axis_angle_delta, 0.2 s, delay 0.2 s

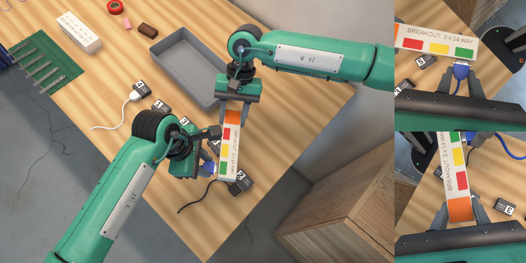R 613 -290 139, -34 36 -87, 75 67 -1, 45. L 561 -152 144, -37 -33 -87, -67 74 0, 30. Camera 427 7 799, 30 -28 -91, -65 -76 2

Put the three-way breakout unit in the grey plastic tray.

right position: 0.3 0.2 0.0; rotation: 0.04 0.08 -1.00 6.9; gripper: 3.5
left position: -0.8 -0.7 0.1; rotation: -0.24 0.04 0.97 1.6; gripper: 0.0
